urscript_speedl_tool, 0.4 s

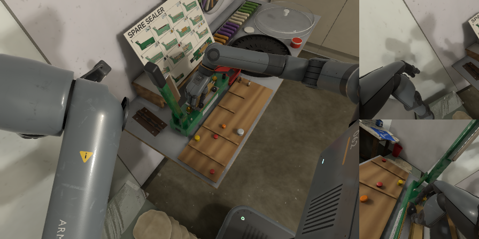R 25 725 565, -3 100 -5, -73 -6 -69, 16, tips 17 23 124, 25 68 125, 6 43 75, -13 40 67. L -243 348 209, 0 100 0, 85 0 -53, 96, tips 17 13 122, 29 -106 123, 6 -107 125, -18 -107 121. Base. Camera 1660, -6 83 56, 100 7 0

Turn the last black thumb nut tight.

speedl(in_tool([0.022, -0.053, -0.003, 0.00, 0.01, 0.00]), a=5) # right
rq_move(215) # right
set_thumb([-0.001, 0.003, 0.000]) # right
set_index([0.000, 0.000, 0.000]) # right
set_middle([0.000, 0.000, 0.000]) # right
set_ring([0.000, 0.000, 0.000]) # right
speedl(in_tool([0.000, 0.000, 0.000, 0.00, 0.00, 0.00]), a=5) # left
rq_move(0) # left
set_thumb([0.000, 0.000, 0.000]) # left
set_index([0.000, 0.000, 0.000]) # left
set_middle([0.000, 0.000, 0.000]) # left
set_ring([0.000, 0.000, 0.000]) # left
set_base([0.000, 0.000, 0.000])
